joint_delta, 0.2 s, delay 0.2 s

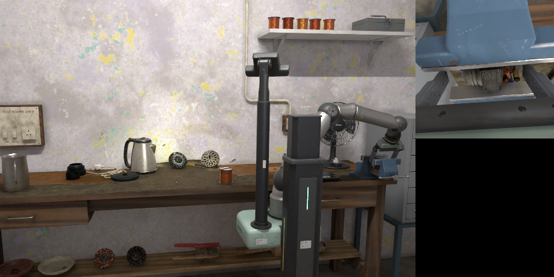R joints 68 34 -27 75 43 79 -101, 194 -586 871, 46 0 -89, 1 100 0, 110. Torso joints 278. Base. Camera -1421 598 1249, 98 -16 -15, -16 -99 0

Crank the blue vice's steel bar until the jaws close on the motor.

R579452529534596548451500 B500500500
